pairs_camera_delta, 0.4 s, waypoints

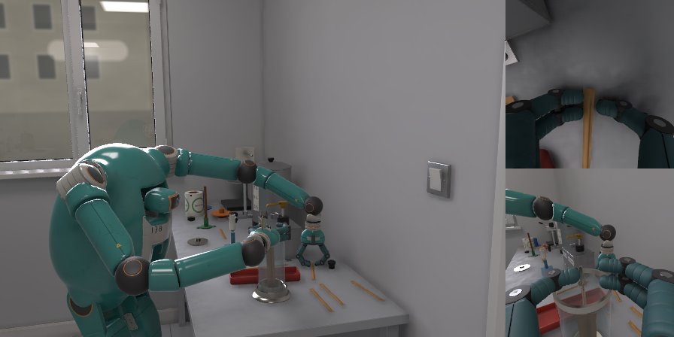R 64 183 1376, 29 -15 95, 96 2 -29, 21, tips 0 -20 129, 12 19 131, -12 19 131. L 227 371 1678, 1 99 15, 100 1 -10, 13, tips 0 16 129, 12 -15 130, -12 -15 130. Base. Camera 614, -2 -99 -15

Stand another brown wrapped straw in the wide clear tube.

R: position x=+0 y=+0 z=+0 grip=+1 thumb thumb_x=+0 thumb_y=+0 thumb_z=+0 index index_x=+0 index_y=+0 index_z=+0 middle middle_x=+0 middle_y=+0 middle_z=+0 | L: position x=+0 y=+0 z=-1 grip=-10 thumb thumb_x=+0 thumb_y=-5 thumb_z=+0 index index_x=+0 index_y=+6 index_z=+0 middle middle_x=+0 middle_y=+6 middle_z=+0 | base forward=+0 left=+0 turn_left=+0.0
